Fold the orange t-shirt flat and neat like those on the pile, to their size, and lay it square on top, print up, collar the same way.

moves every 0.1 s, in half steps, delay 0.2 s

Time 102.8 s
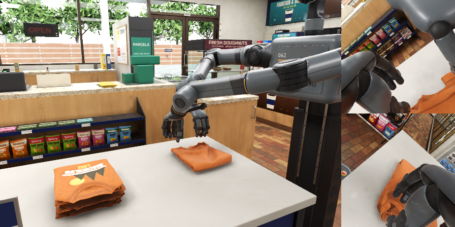C514 R533585509500600500543500410034t516522623i526572624m506572625r485572621e563504598 L504584493498600504543504410033t516478623i526428625m506428625r485428621e589515429

hold
hold
hold
Rt505502501i500504500m500501500
R500500500t528515499i502520499m500513503r500505501
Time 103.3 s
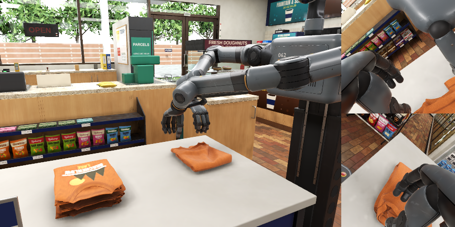C514 R533581509500600500543500410040t516519623i526575624m506575625r485575621e564500598 L504581493498600505543505410039t516481623i526425625m506425625r485425621e589513427

Rt549536487i504540493m500537501r498524501
Rt548555469i506555478m500559490r496544494
Rt522564457i505542479m500557479r495555480
Rt494551463i503524484m500534482r496543477
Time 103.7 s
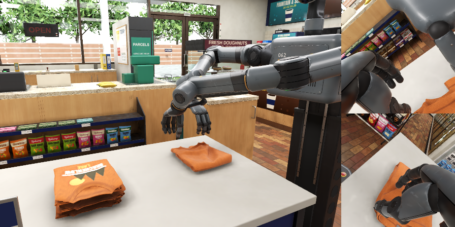C514 R533581509500600500543500410046t556540618i529605622m506601628r484591623e564500598 L504581493498600505543505410039t516481623i526425625m506425625r485425621e589513427

Ri501509492m500514489
Rt490511492i501505495m500509491r499509491
Rt496504498i500504495r500503496
Rt496503499 Lt505499501i500496500m500499500
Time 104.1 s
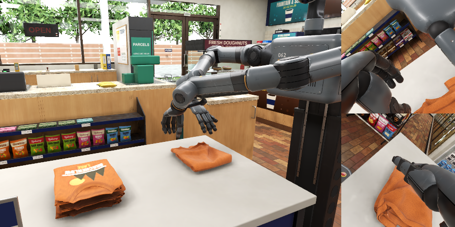C514 R533581509500600500543500410027t563600576i533639602m506648606r478642599e564500598 L504581493498600505543505410039t516481623i526425625m506425625r485425621e589513427

Ri500500499 Lt529485499i502478499m500487503r500495501
Rt500501499 Lt549464487i505454489m500463501r498476500
Rt500500499i500499500 Lt548444469i506448480m500441490r496456494
Ri501504495 Lt521436457i504460478m500443479r495444480
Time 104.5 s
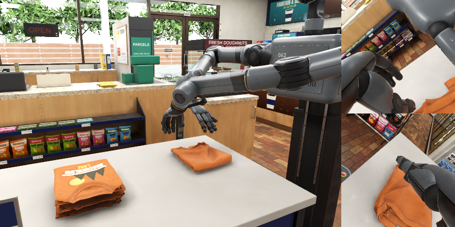C514 R533581509500600500543500410027t560602574i533639602m506652602r478644597e564500598 L504581493498600505543505410046t546468622i528402624m506409628r484417622e589513427

Lt492448462i503476482m500466482r496457477
Rt496502500 Lt484470478i501488489m500486489
Li501494494m500491491r499491491
Rt498501500 Lt495496498
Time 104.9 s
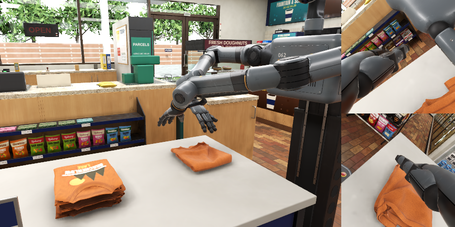C514 R533581509500600500543500410028t561602574i533639601m506653602r478644597e564500598 L504581493498600505543505410030t567404578i533361601m506355609r479362603e589513427

R497508506496500497500 L508508489504500503500t497498499
R492526517487500494500 L522526469511500506500i500499498r500499499
R489538525481500491500 L534538454517500508500
R488540527479500491500t499500500 L539542451519500509500
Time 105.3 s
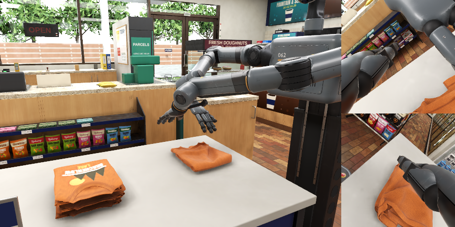C514 R532583510502600498543497410027t558603574i533640600m506653602r478644597e564501598 L506582492497600507543507410028t559397574i533357596m506348602r478356597e590514426

R488542527479500491500 L539542451517500508500i500499498e543538435
R486542528479500489500 L537542452517500508500i500499498
R486542528479500489500 L536542454517500506500i500498497
R486542528479500489500 L537542452519500507500i500498497
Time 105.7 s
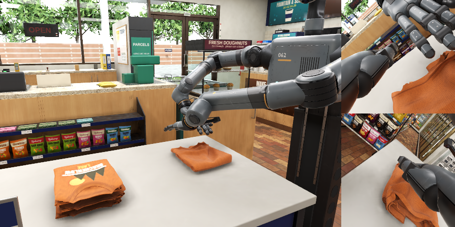C514 R530592515508598482543480412027t558603574i533640600m506653602r478644597e567508600 L513591482490598520541522412027t558397574i533359599m506347602r478356597e598522410

R489550521485500492500 L527548463515500506500
R497562510e498548484 L515562482
R500560502 L504562499
R498546500 L500546502
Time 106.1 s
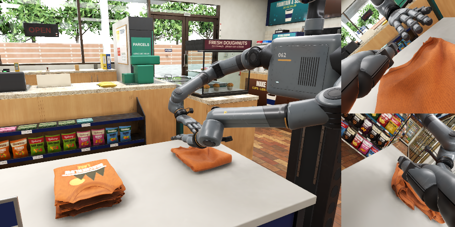C514 R528602520515594469541466415027t557603574i533640600m506653602r478644597e570521599 L520601473485594531540535415027t558397574i533360600m506347602r478356597e609533402

R498532500i500499500 L500532502
R500526500i500503496 L500528500
R502520500 L500522498e496504512
hold
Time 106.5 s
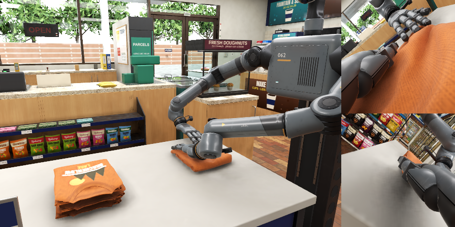C514 R528612520515594469541466415026t557603574i533638602m506653601r478644597e569529595 L520611474485594531540534415027t558397574i533360600m506347602r478356597e610541408

R500484498i500504495 L500480498
R503444494i500501498 L503442492i500497496
R514432474i500500499 L514432474
R529458445e493476505 L528460443i500497497
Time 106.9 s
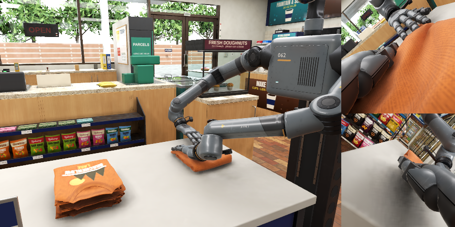C514 R528610520515594469541466415027t557603574i533641599m506653601r478644597e569529595 L520609473486594531540534415027t558397574i533360600m506347602r478356597e610540408

R538484424i500503496e491498495 L536486424
R539492418e489508489 L537494418i500498497e547490448
R531508435 L531510435i500498497
R517534466 L517534464i500500499
